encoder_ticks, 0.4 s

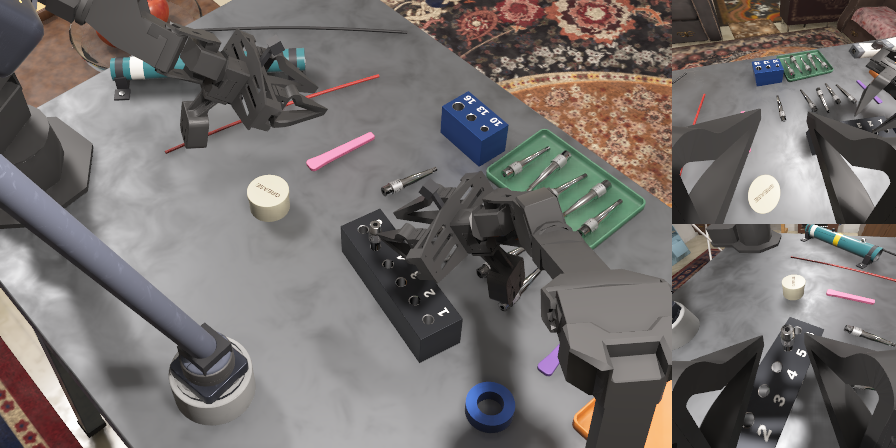R joints 46 8 119 74 43 72, 264 -65 117, -15 80 -59, 98 18 -1, 37. L joints 69 -8 119 127 -34 75, 301 103 200, 65 -45 -61, -52 -85 6, 42. Camera -340 -557 1109, 44 44 -78, 67 -74 -3
2571,2134,3407,2893,2543,2868,37,2828,1956,3405,3496,1663,2897,42

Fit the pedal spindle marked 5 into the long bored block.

2481,2019,3421,2788,2647,2956,37,2828,1956,3405,3496,1663,2897,41
